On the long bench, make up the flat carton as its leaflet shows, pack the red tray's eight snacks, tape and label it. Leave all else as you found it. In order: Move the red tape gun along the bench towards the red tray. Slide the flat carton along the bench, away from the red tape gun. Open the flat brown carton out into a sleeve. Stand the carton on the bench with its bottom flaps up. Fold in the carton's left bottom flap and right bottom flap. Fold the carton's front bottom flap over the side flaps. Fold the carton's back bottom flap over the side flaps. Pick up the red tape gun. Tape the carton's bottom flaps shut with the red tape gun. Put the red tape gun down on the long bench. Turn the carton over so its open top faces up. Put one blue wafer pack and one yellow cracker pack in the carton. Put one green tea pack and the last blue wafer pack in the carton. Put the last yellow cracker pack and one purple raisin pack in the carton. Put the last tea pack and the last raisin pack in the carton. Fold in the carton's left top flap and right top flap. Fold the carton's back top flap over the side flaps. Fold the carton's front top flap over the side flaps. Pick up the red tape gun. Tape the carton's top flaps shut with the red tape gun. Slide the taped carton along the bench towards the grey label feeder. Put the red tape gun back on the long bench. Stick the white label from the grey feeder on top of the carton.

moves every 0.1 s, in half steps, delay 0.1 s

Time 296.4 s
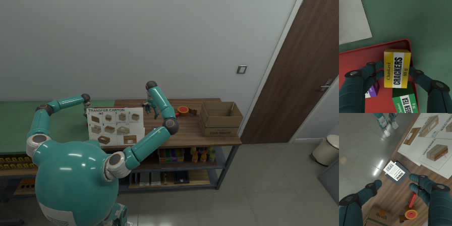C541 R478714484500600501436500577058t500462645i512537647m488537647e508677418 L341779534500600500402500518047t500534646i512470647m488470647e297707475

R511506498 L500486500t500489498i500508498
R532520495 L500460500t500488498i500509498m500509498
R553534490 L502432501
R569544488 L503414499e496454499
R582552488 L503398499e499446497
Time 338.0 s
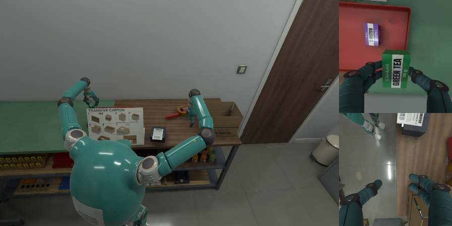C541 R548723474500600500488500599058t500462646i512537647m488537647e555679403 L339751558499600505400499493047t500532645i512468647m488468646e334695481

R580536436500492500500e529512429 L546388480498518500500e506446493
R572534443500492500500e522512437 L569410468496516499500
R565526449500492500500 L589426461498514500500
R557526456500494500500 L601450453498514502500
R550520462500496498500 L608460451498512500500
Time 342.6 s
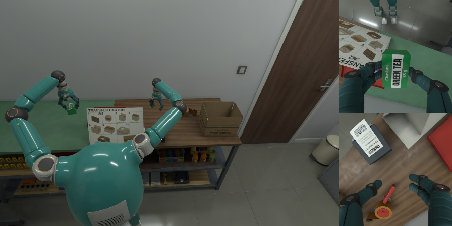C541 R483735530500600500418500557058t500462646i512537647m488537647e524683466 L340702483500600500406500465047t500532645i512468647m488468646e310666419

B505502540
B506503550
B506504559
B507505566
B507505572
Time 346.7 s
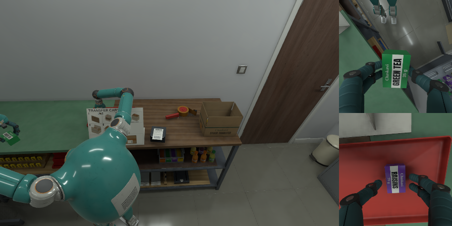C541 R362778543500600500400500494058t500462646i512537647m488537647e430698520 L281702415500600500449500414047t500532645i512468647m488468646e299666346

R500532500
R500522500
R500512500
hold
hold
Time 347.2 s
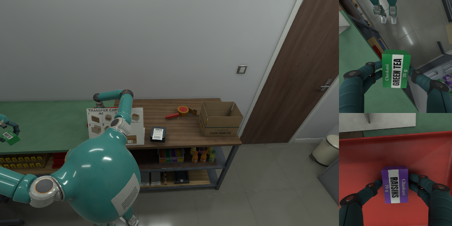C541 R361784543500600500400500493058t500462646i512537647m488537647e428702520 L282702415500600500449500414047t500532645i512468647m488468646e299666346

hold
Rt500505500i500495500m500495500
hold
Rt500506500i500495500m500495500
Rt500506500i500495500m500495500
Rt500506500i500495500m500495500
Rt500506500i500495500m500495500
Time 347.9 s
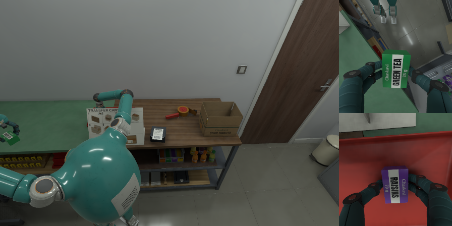C541 R361784543500600500400500493046t500469646i512531647m488532647e429702520 L282702415500600500449500414047t500532645i512468647m488468646e299666346

Rt500503499i500498500m500499500
Rt500507498i500496499m500496499
Rt500511496i500492498m500492498
Rt500512497i500491498m500491498
R500486500t500512497i500490498m500490498 L497508490
R500458500 L492520469
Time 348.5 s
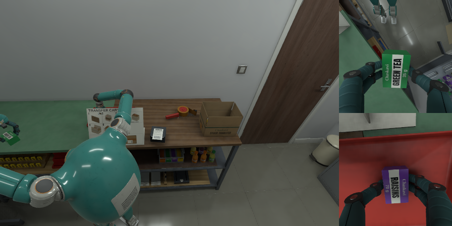C541 R361784543500600500400500493041t500472645i512530647m488530647e429702520 L282702415500600500449500414047t500532645i512468647m488468646e299666346

R498430500 L487532451
R498410498500496500500 L484538441
R496396494500490500500e508456497 L482540441
R493384490500484500500e504452494 L483538447
R489380485500478500500e496458494 L487532455
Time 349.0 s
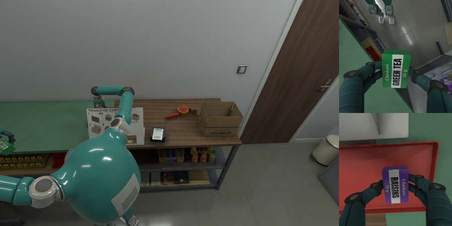C541 R361764543500600500400500490041t500472645i512529647m488530647e431693520 L278710403500600500449500414047t500532645i512468647m488468646e297670333

R485380483500474500500e490462493 L490522463
R476388472500470500500 L494518474
R463400454500468498500 L497510488
R448414437500470500500
R437438424498472500500
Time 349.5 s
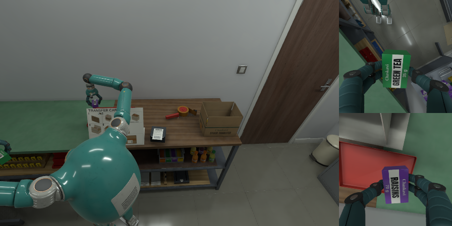C541 R355733535500600500406500465041t500472645i512529647m488530647e427683518 L275716394500600500449500414047t500532645i512468647m488468646e296674324

R431456415498474498500e431484486
R428464409500476500500e427482481
R426468407500476500500e425482475
R426470409500476500500e422484469 L500500500
R426468409500476500500e418484463
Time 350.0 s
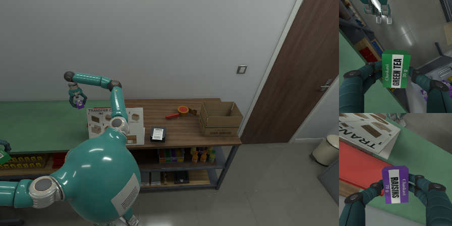C541 R336719512500600500418500443041t500472645i512529647m488530647e409678513 L275716394500600500449500414047t500532645i512468647m488468646e297673324

R426468407498474502500e419484457
R428470409498476500500e419484451
R430468411500476500500e420482441
R433474418500478500500e426486437
R439472424500480502500e436484436
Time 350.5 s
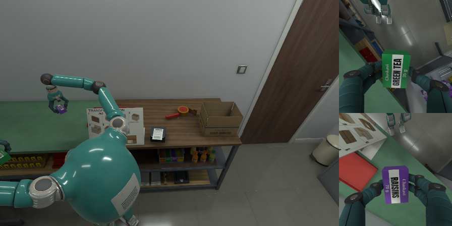C541 R315711487501600500433500425041t500472645i512529647m488530647e386674500 L275716394500600500449500414047t500532645i512468647m488468646e296674324

R448478435500482502500
R453480445500484502500
R461484453500488502500
R470486462500490500500
R482490475500494500500
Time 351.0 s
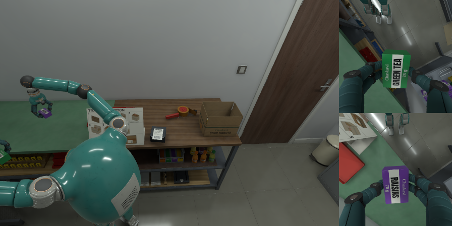C541 R301705469500600500447500415041t500472645i512529647m488530647e371671483 L275716394500600500449500414047t500532645i512468647m488468646e297673324

R491496489
hold
hold
hold
hold
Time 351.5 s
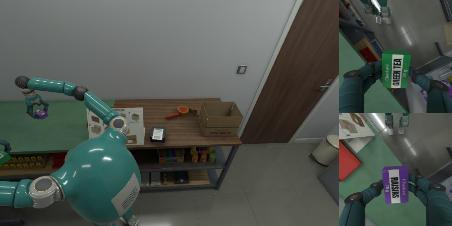C541 R299703466500600500449500414041t500472645i512529647m488530647e368670479 L275716394500600500449500414047t500532645i512468647m488468646e297673324

hold
B498498498
B493494494
B488490490
B484485486
B480481482
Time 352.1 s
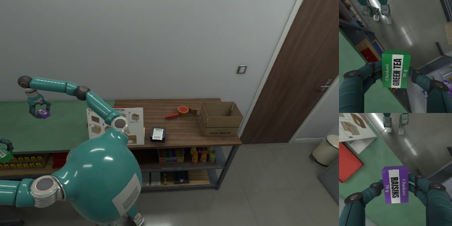C541 R303704468500600500447500415041t500472645i512529647m488530647e373670480 L278717397500600500448500415047t500532645i512468647m488468646e299673327

B476478479
B472476476
B468473474
B465470471
B463468469
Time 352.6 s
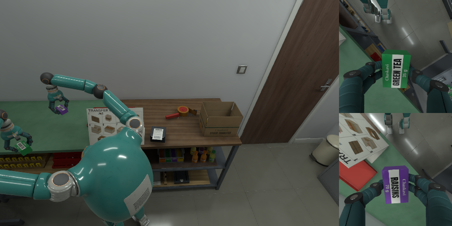C541 R329704480500600500440500420041t500472645i512529647m488530647e400670486 L299716411500600500441500420047t500532645i512468647m488468646e313673339

B461467467
B460465465
B459464465
B458465465
B458465465
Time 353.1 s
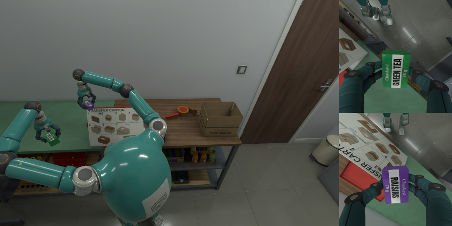C541 R371704493500600500430500428041t500472645i512529647m488530647e442670490 L332716429500600500431500428047t500532645i512468647m488468646e337673356

B460465465
B461466466
B462468468
B465469470
B467471472
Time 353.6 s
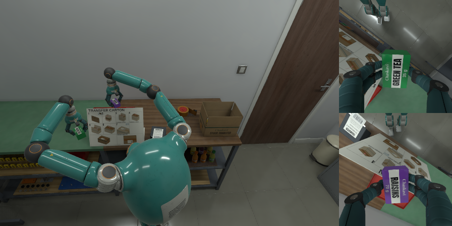C541 R415704501500600500422500438041t500472645i512529647m488530647e484670489 L368716443500600500422500438047t500532645i512468647m488468646e363673370

B471475475
B475478479
B478481482
B482485485
B487488489
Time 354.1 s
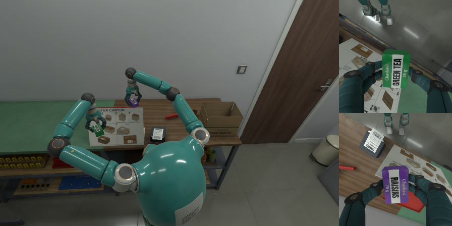C541 R446704503500600500416500445041t500472645i512529647m488530647e514670484 L394716449500600500416500445047t500532645i512468647m488468646e382673377

B492492493
hold
B500499498
B500497498
B499493496
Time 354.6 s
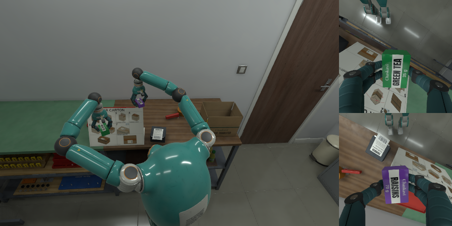C541 R454704503500600500415500448041t500472645i512529647m488530647e522670483 L400716450500600500415500447047t500532645i512468647m488468646e387673379

B499489494
B498486491
R501500502 Lt500490498i500511497m500509498 B498484490
B498481488
B497479486
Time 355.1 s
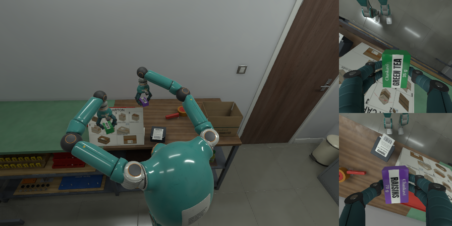C541 R463704508500600500413500450041t500472645i512529647m488530647e530670485 L408716456500600500414500450047t500532645i512469646m488468646e392673385

B497476485
B497474484
B496472482
B496469480
B496467480
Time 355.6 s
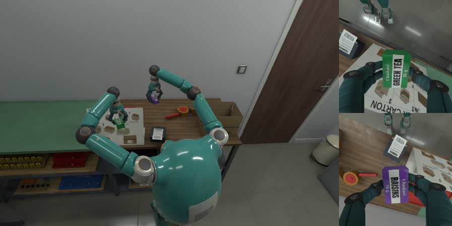C541 R483703516500600500411500455041t500472645i512529647m488530647e549670490 L425716468500600500411500455047t500533645i512469646m488469646e405673398

B496466479
B495465478
L500500500 B495464477
B495463477
B495462476
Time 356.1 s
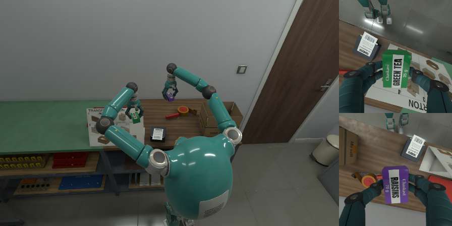C541 R512704525500600500407500463041t500472645i512529647m488530647e575670494 L450716482500600500407500463047t500533645i512469646m488469646e425673414

Rt500510497i500490497 B495462476
B495461475
B495462476
B495462476
B495463476
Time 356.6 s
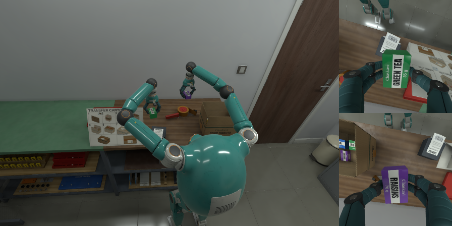C541 R546704533500600500404500472041t500471645i512529646m488529647e605670496 L480716496500600500404500471047t500533645i512469646m488469646e448673431

B495463477
B495464478
B496466479
B496468479
B496469480
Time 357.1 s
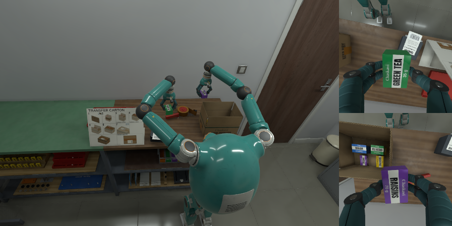C541 R578703538500600500402500480041t500471645i512529646m488529647e634670495 L509716507500600500402500480047t500533645i512469646m488469646e472673444

B496471482
B497473483
Lt500489498i500509498 B497475484
B497478486
B498481488
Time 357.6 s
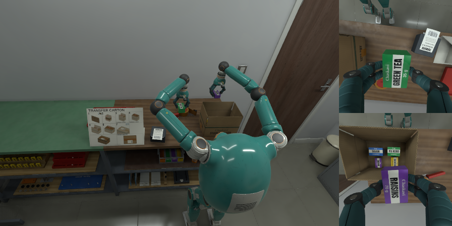C541 R603703539500600500401500487041t500471645i512529646m488529647e656670493 L532716513500600500401500487047t500533646i512469646m488469646e491673453

B498484490
B498486491
B499489493
B499492495
B499496497
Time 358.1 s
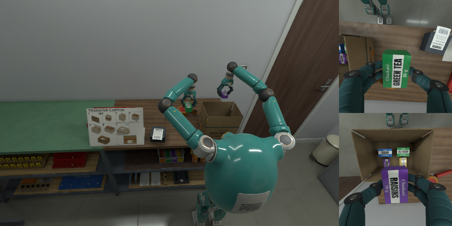C541 R617703539500600500400500491041t500471645i512529646m488529647e668670491 L545716516500600500400500491047t500533646i512469646m488469646e501673458

hold
hold
hold
hold
hold
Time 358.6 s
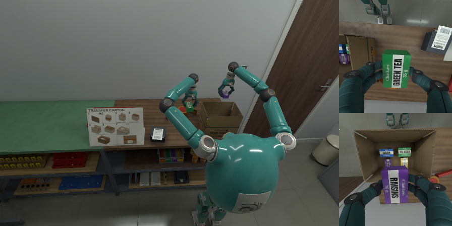C541 R618703539500600500400500491041t500471645i512529646m488529647e670670490 L546716516500600500400500491047t500533646i512469646m488469646e502673458

hold
hold
R510518498
R522536495
R529544496
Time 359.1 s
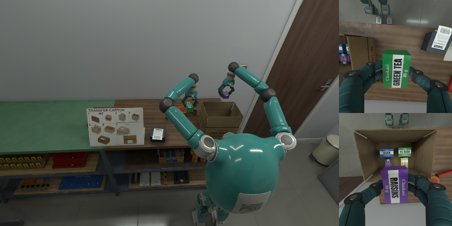C541 R619705539500600500400500491041t500471645i512529646m488529647e671671491 L547716516500600500400500491047t500533646i512469646m488469646e502673458

R527540496500502500500
R521534497
R517528498
R510516500
R503504500
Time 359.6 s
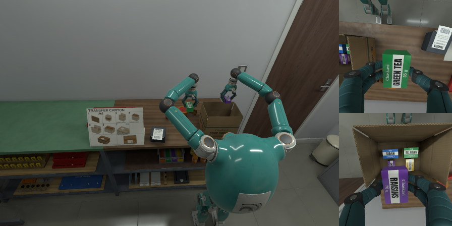C541 R626716538500600500400500492041t500471645i512529646m488529647e682677493 L547716516500600500400500491047t500533646i512469646m488469646e502673458

hold
hold
R504520501
R509542505
R512562510
R512574510e519530505
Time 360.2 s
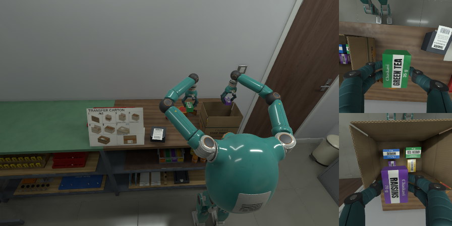C541 R627721538500600500400500492041t500471645i512529646m488529647e684680493 L547716516500600500400500491047t500533646i512469646m488469646e502673458

R513584513
R511590515
R508596512
R507594511
R505590507
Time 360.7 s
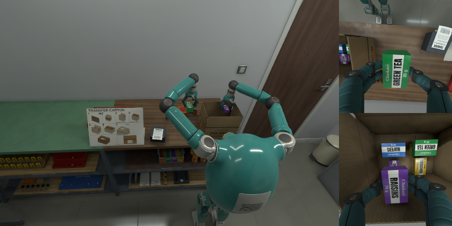C541 R630745542500600500400500492041t500471645i512529646m488529647e688691495 L547716516500600500400500491047t500533646i512469646m488469646e502673458

R502586501e503538503
R500576500
R500566500
R500556500
R500546500
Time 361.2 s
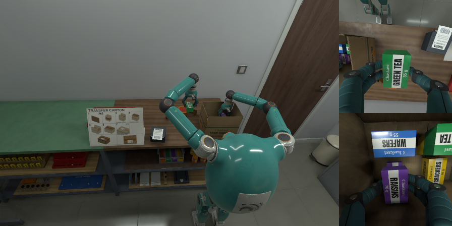C541 R631767543500600500400500492041t500471645i512529646m488529647e689703496 L547716516500600500400500491047t500533646i512469646m488469646e502673458

R500534500
R500524500
R500512500
hold
hold
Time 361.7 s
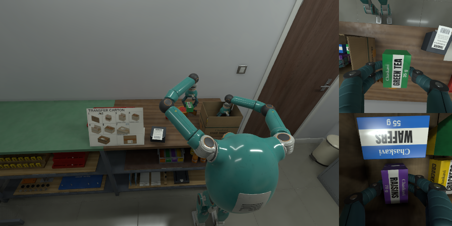C541 R631776543500600500400500492041t500471645i512529646m488529647e688708496 L547716516500600500400500491047t500533646i512469646m488469646e502673458

Rt500506499i500496499m500495499
Rt500501500i500499500m500499500
Rt500498500i500501500m500502500
Rt500497500i500503500m500503500
Rt500497500i500504500m500504500
Rt500495500i500505500m500505500
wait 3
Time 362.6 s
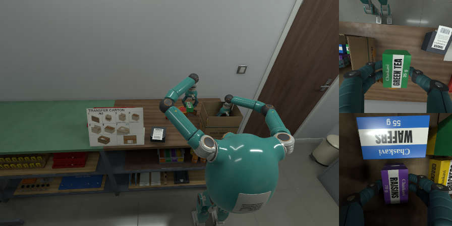C541 R631776543500600500400500492053t500465646i512534646m488535647e688708496 L547716516500600500400500491047t500533646i512469646m488469646e502673458

hold
R500486500 L512500505
R500458500 L537500512
R500430500 L560500521
R501410498e503448500 L578500528
R498394499e500438497 L593500532
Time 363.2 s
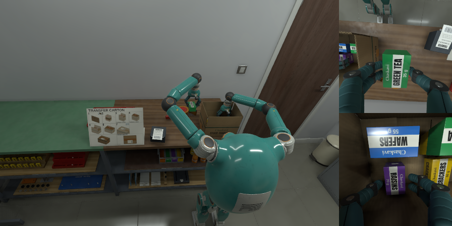C541 R631767543500600500400500492055t500464646i512535646m488535647e689703496 L554716519500600500400500491047t500533646i512469646m488469646e507673463

R495384496e495438496 L603498535
R494378492e492440494 L604500537
R492378488e486440491 L603500535
R498378483e489438488 L597498533
R512386479e501444486 L587500530
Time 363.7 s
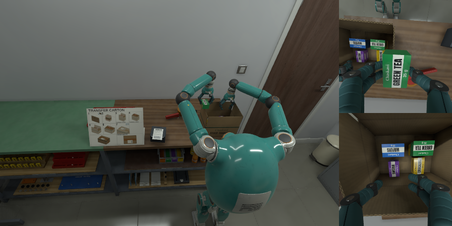C541 R629735541500600500400500492055t500464646i512535646m488535647e687686494 L582716528500600499400500491047t500533646i512469646m488469646e531673476

R545414477e535458482 L576502527
R587458476e579480477 L566500523
R614486475e602498467 L556498520
R618496473e603504460 L546498517
R610498474e592502457 L531498510
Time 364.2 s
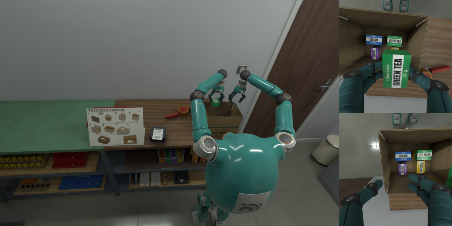C541 R646717535500600500400500492055t500464646i512535646m488535647e702678488 L602716535500600499400500491047t500533646i512469646m488469646e553673481

R599502478e577504457
R585498482
R575498484501500498500 L499498502
R564502485
R551498488
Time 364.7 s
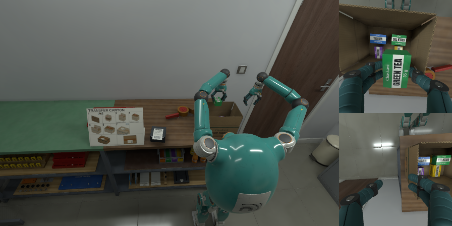C541 R672716528500600500400500492055t500464646i512535646m488535647e723678476 L606716537500600500400500491047t500533646i512469646m488469646e558674481

R535498492
hold
hold
hold
hold
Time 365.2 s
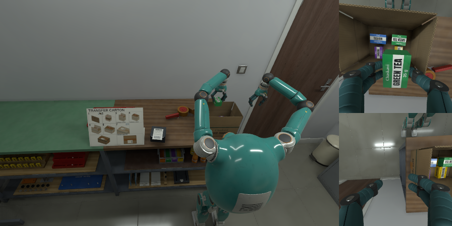C541 R680716527500600500400500492055t500464646i512535646m488535647e727679472 L606716537500600500400500491047t500533646i512469646m488469646e558674481

L497520497500502500500
L491544498
L487566503
L486580507
L487590510503500500500e474538510
